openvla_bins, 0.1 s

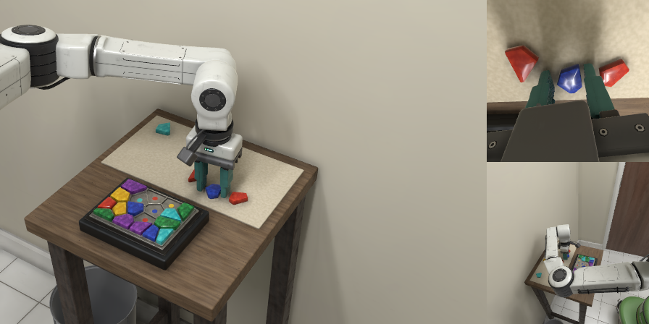R -58 47 1236, -4 77 63, 94 25 -25, 39. Base. Camera 836, 4 -78 -63

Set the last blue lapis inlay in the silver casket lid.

128 128 128 128 128 128 63 128 128 128
